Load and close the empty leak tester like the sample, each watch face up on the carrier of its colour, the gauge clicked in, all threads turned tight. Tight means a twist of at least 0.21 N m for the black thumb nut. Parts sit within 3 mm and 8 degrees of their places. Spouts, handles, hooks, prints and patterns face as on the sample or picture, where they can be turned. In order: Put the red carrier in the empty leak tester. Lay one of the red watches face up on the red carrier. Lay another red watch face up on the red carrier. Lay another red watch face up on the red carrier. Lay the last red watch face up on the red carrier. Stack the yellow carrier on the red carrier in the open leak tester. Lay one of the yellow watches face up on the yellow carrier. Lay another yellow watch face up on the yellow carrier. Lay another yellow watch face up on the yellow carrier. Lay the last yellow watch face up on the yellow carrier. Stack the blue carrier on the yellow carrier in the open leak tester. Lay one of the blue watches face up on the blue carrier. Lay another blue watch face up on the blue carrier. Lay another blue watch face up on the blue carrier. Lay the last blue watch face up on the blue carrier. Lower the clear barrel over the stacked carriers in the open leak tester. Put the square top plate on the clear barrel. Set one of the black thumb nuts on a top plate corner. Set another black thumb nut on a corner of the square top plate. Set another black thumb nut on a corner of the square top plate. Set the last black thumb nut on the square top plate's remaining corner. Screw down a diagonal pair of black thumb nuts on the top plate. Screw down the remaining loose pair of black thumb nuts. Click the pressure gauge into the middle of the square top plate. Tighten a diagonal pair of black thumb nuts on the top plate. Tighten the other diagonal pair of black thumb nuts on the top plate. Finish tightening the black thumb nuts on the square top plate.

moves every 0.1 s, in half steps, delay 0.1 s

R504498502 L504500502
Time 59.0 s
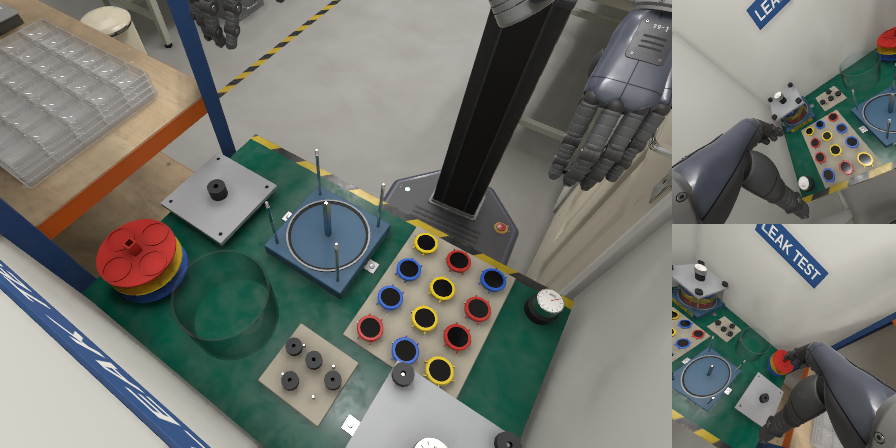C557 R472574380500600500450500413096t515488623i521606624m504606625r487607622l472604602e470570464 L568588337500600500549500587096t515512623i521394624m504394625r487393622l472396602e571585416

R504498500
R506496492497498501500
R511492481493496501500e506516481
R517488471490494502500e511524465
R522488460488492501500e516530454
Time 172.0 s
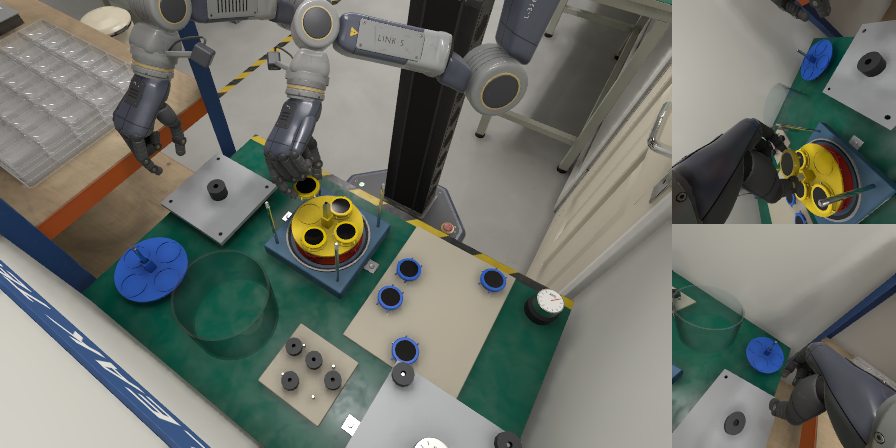C557 R426630369507600495443500418021t515521625i515572626m506544574r490540566l479540559e482610448 L484634358530591471569500572024t515480624i515426625m506455562r490458556l478458551e562610392

hold
L504498502
hold
Lt502486497r500499500
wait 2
L502512501t501488498i501512498
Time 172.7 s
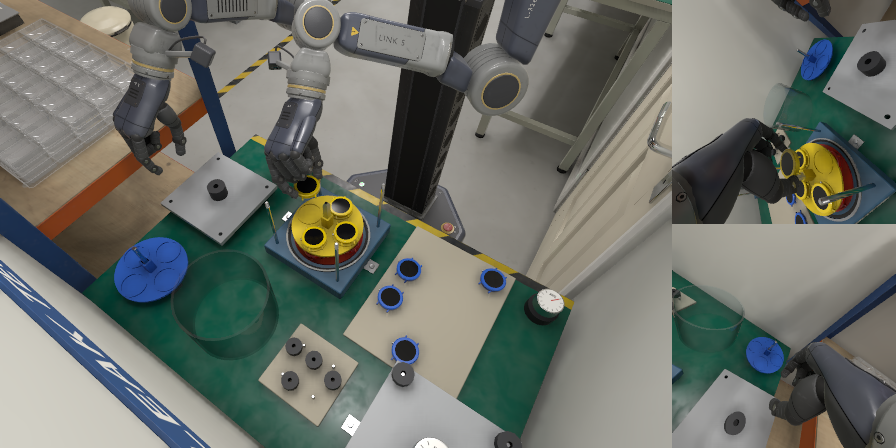C557 R426630369507600495443500418021t515521625i515572626m506544574r490540566l479540559e482610448 L484634358530591471569500572024t515480624i515426625m506455562r490457556l478458551e562610392

L501528503t501490499i501510498
L503544503t501491499
L501554503t501491499i501509499
L502554501t500491499i500508499
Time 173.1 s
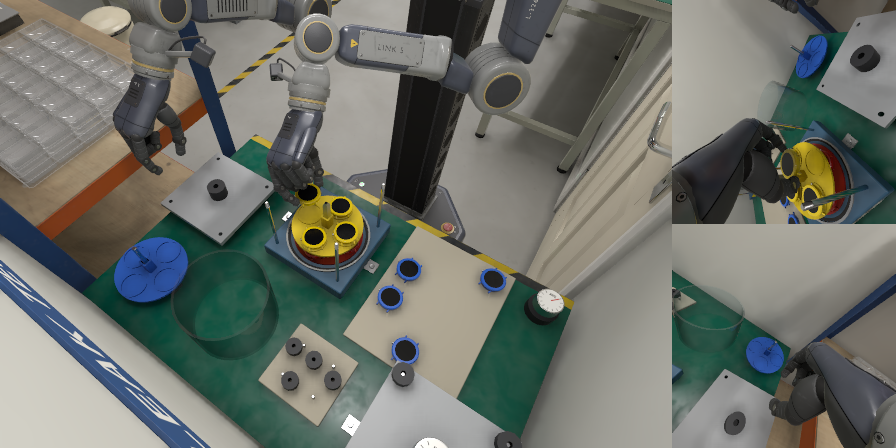C557 R426630369507600495443500418021t515521625i515572626m506544574r490540566l479540559e482610448 L484642359531591471569500572025t516481624i515426625m506455562r490457556l478458551e564610393

L502548501t500492499i500507499
L501536503m500500501
L503524503
L502512501
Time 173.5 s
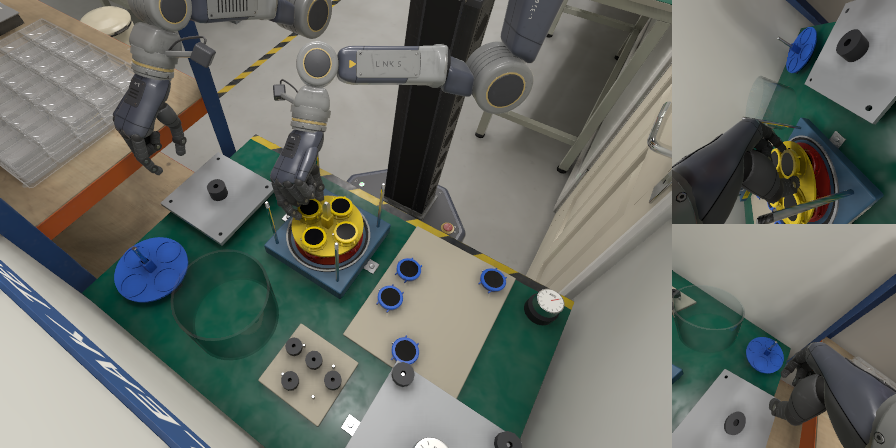C557 R426630369507600495443500418021t515521625i515572626m506544574r490540566l479540559e482610448 L484651359531591471569500572025t516481625i515426625m506455563r490457556l478458551e566611395

L502504501t500493499
L502500501i501507499m500500501r500500501
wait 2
Lt500495499i501505499
Lt500498500i500502500
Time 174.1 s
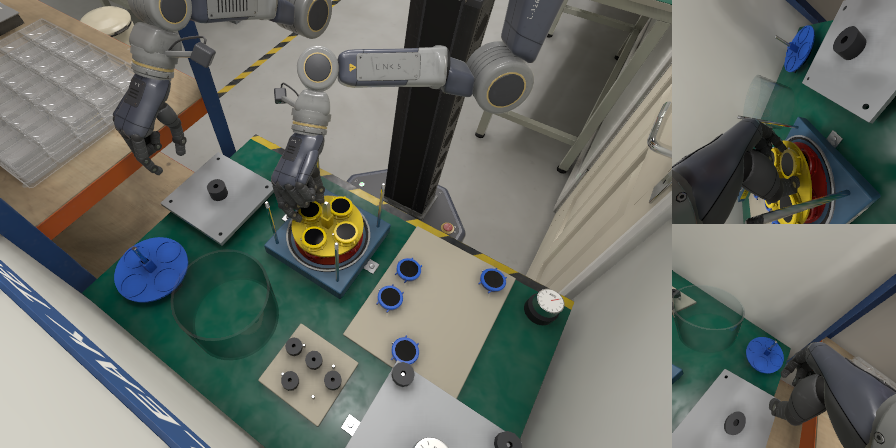C557 R426630369507600495443500418021t515521625i515572626m506544574r490540566l479540559e482610448 L484653359531591471569500572025t516481625i515426625m506455564r490457557l478458551e566611395

Lt500501500i500499500
Lt500502500i500498500
Lt500503500i500497500
Lt500504500i500496500
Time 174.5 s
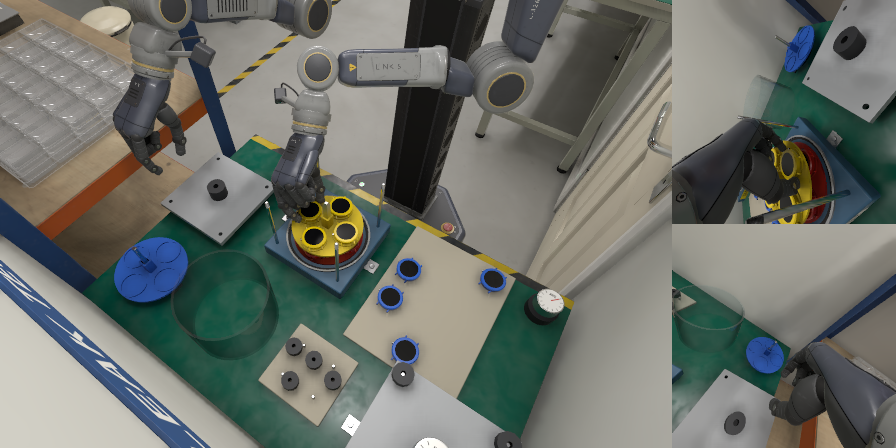C557 R426630369507600495443500418021t515521625i515572626m506544574r490540566l479540559e482610448 L484653359530591471569500572028t515483625i515424626m506455564r490457557l478458551e566611395

Lt500505500i500495500m500501504r500501502l500501501
Lt500503500m500501507r500502506l501502505
Lm500501507r500501504l500501504
Lm500500505r500500504l500501502
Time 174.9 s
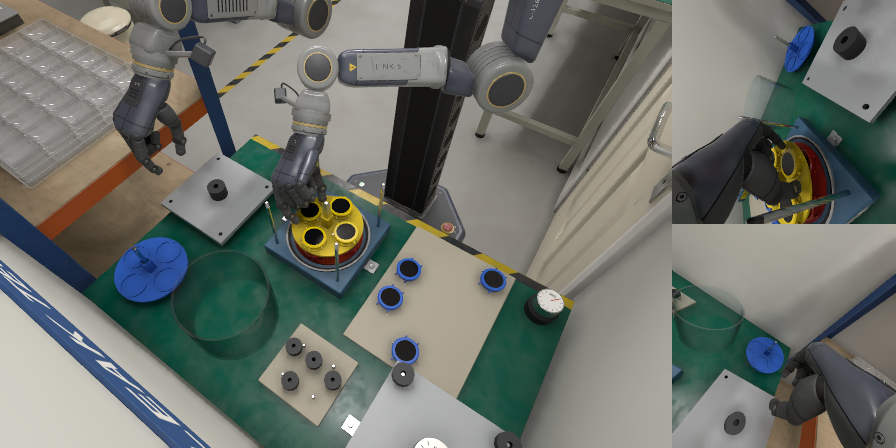C557 R426630369507600495443500418021t515521625i515572626m506544574r490540566l479540559e482610448 L484653359530591471569500572035t515487625i515419625m506456568r490458559l478460553e566611395

Lm500500503r500500502l500500502
Lm500500502r500500502
Lr500500502
Lm500500501l500500502
L502498501r500501501
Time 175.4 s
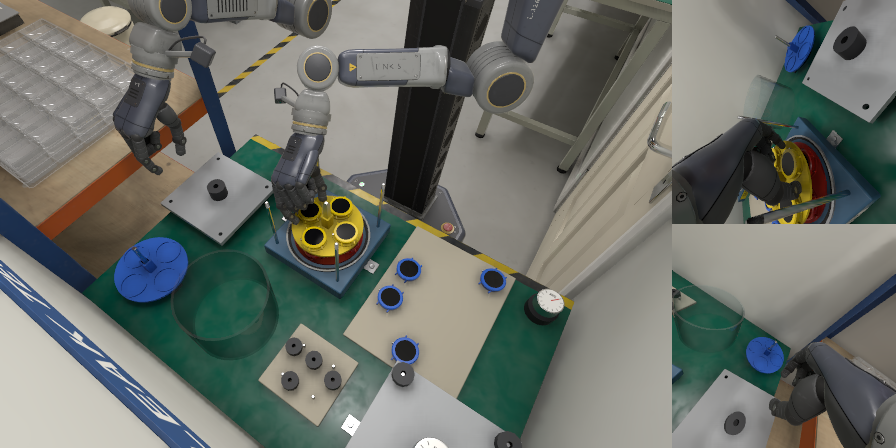C557 R426630369507600495443500418021t515521625i515572626m506544574r490540566l479540559e482610448 L484653359530591471569500572035t515488625i515418625m506457574r490458564l478460557e566611395

L502492501r500501501
L502484501l501500501
L502476501
L502466501
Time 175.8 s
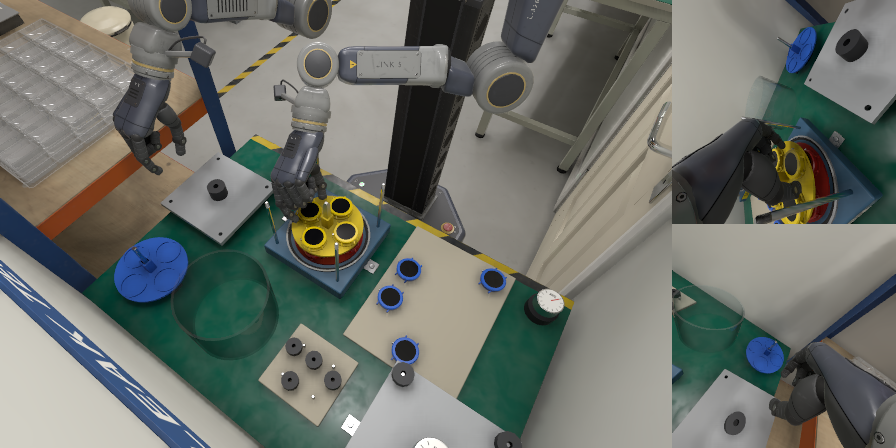C557 R426630369507600495443500418021t515521625i515572626m506544574r490540566l479540559e482610448 L484650359530591471569500572035t515488625i515418625m506457574r490459566l479460559e566611395

L502446501
R501498498 L502428501
R496498489 L502414501
R491498476 L508412497
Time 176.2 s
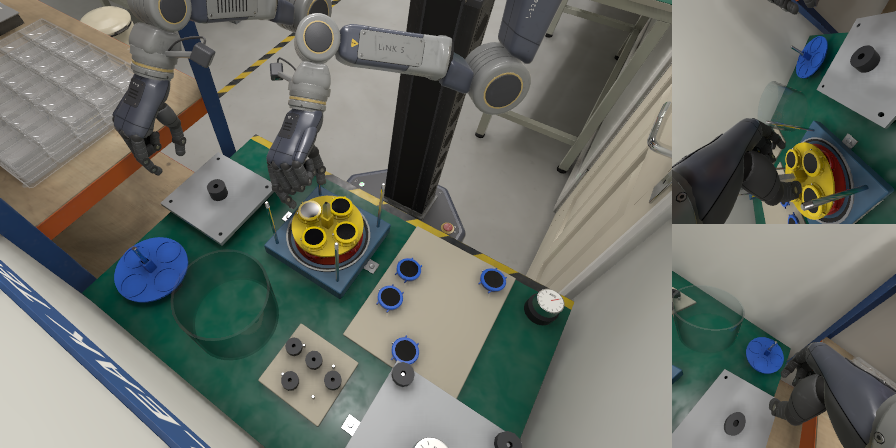C557 R425630368507600495443500418021t515521625i515572626m506544574r490540566l479540559e482610447 L484638359530591471569500572035t515488625i515418625m506457574r490459566l479460559e564610393

R481500454499498497500 L536434483503500503500
R473504438498498495500 L567464466508500508500
R471512428495498496500 L587486456509502509500
R470526425495498496500 L594496452511502509500
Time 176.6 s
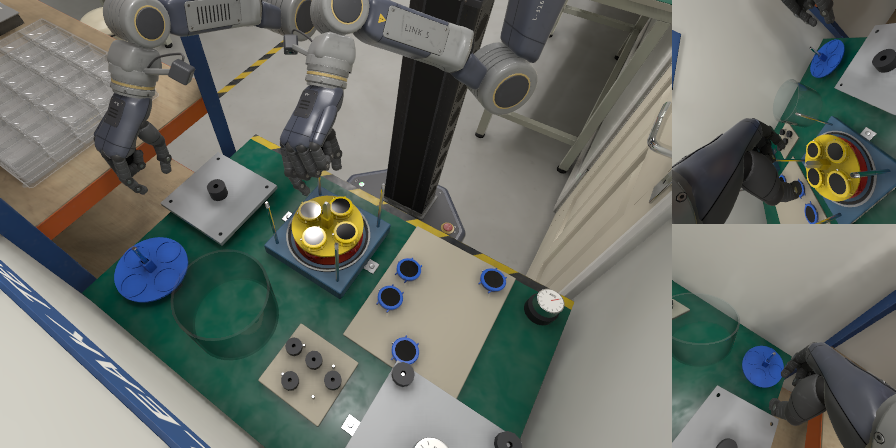C557 R420631357510599494444501417021t515521625i515572626m506544574r490540566l479540559e477606440 L494626354527593474570500572035t515488625i515418625m506457574r490459566l479460559e567611394

R470542430495498496500 L595504453510502511500
R469554436495498496500 L590514455510502511500
R473560442495500496500 L581536459510502511500
R476560450495500496500 L571558464510502511500
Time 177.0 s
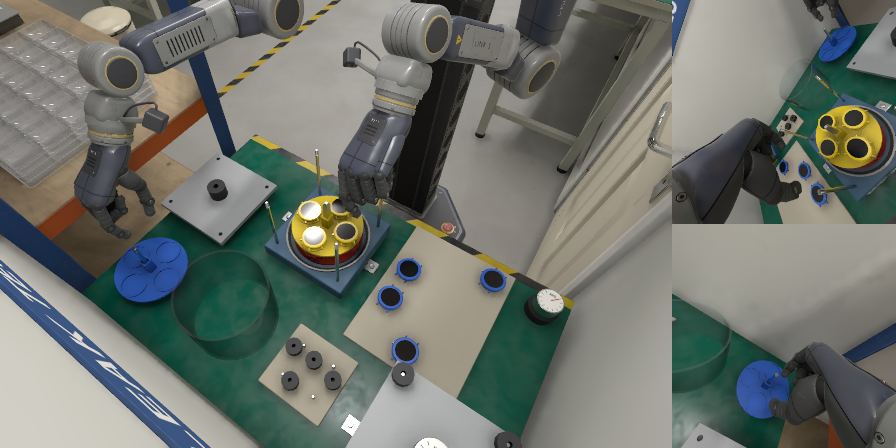C557 R414641341514599492446501416021t515521625i515572626m506544574r490540566l479540559e469599429 L513628344518597482571500570035t515488625i515418625m506457574r490459566l479460559e580614407

R485554469 L559576469510502511500
R494544489 L548586475511502509500
R501526498 L542588479511500509500
R501510503 L539584482509500510500
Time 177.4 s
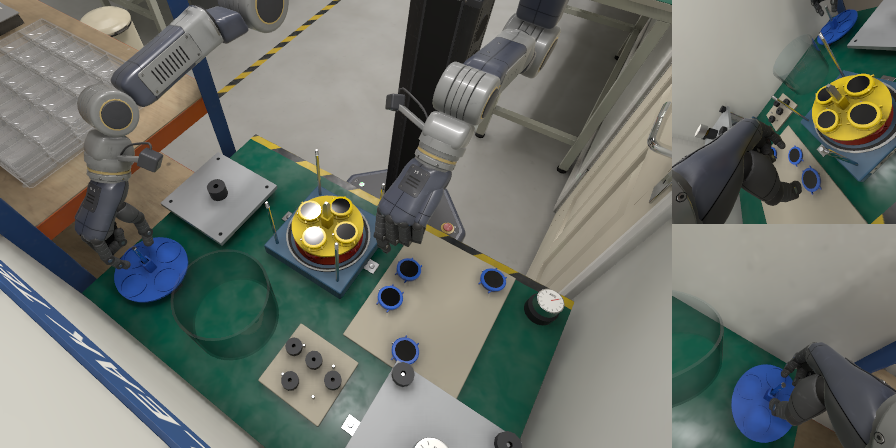C557 R411652335516598491446501416021t515521625i515572626m506544574r490540566l479540559e464592423 L525645337510599490572499569035t515488625i515418625m506457574r490459566l479460559e584613419

L530570487506502507500
L519552491503502503500
L510530498501500503500
L502512501
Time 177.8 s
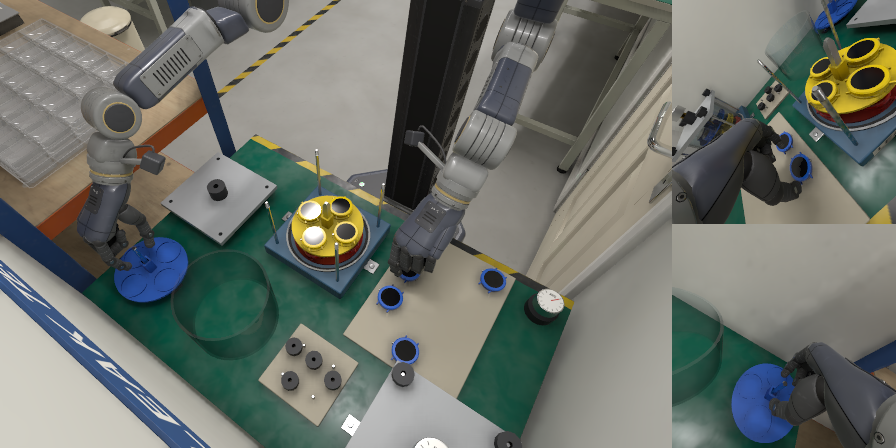C557 R411653335516598490446500416021t515521625i515572626m506544574r490540566l479540559e464592424 L530660335505600495573500569035t515488625i515418625m506457574r490459566l479460559e584612422

hold
hold
L501498503
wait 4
L499500502
hold
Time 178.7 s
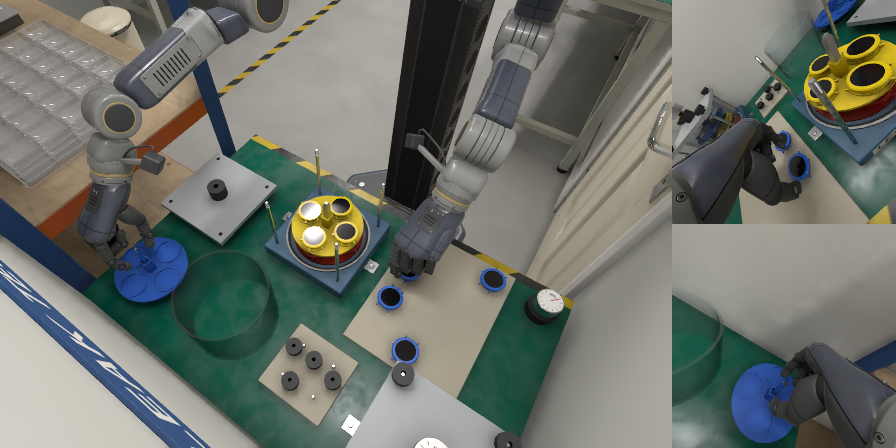C557 R411653335516598490446500416021t515521625i515572626m506544574r490540566l479540559e464592424 L530660335505600495572500569035t515488625i515418625m506457574r490459566l479460559e584612423

hold
hold
R502508501
R502518501498500499500
R503524503
